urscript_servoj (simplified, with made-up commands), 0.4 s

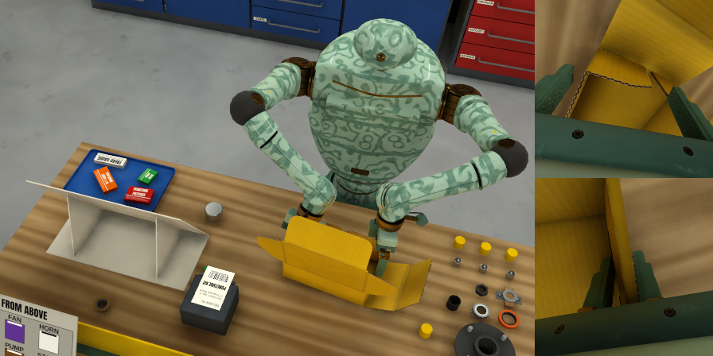R joints 124 17 -130 104 -124 78 -111, 555 -141 28, 38 -25 -89, -12 -97 22, 23. L joints 121 24 -113 96 -103 84 -41, 536 96 81, 11 -1 -99, 99 10 11, 108. Torso joints 252. Base. Camera 1459 7 1359, -65 -16 -75, -25 97 1
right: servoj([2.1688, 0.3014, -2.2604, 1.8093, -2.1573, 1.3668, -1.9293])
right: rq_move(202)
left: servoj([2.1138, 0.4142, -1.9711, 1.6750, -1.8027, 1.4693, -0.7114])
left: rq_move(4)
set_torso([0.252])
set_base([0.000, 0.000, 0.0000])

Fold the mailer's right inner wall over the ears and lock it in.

right: servoj([2.1574, 0.3554, -2.2337, 1.8430, -2.1829, 1.3176, -1.8770])
right: rq_move(221)
left: servoj([2.1123, 0.4149, -1.9716, 1.6740, -1.8030, 1.4682, -0.7125])
set_base([0.000, 0.000, -0.0004])
